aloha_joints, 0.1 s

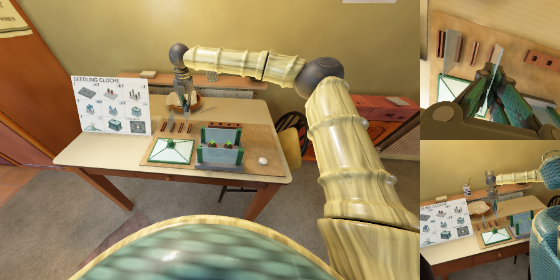R joints 105 9 86 84 105 89 -106, 739 185 923, 0 1 -100, -1 -100 -1, 3. Torso joints 470. Camera 130 7 1320, 69 7 -72, 9 -100 0
[1.830, 0.160, 1.493, 1.464, 1.827, 1.556, -1.842, 0.02, 0.470]

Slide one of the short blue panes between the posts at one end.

[1.871, 0.170, 1.529, 1.459, 1.861, 1.613, -1.846, 0.00, 0.471]
